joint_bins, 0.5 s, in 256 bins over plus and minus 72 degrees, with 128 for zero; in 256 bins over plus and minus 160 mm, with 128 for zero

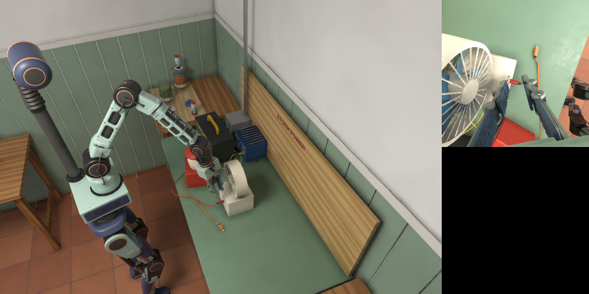R joints 9 31 -25 111 19 29 28, 466 -269 992, 15 -16 -98, -95 -30 -10, 30. Torso joints 436. Base. Camera 40 -1100 2149, 35 64 -69, 85 -53 -5

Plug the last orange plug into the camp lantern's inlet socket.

140 151 126 112 142 123 143 55 128 128 128 128
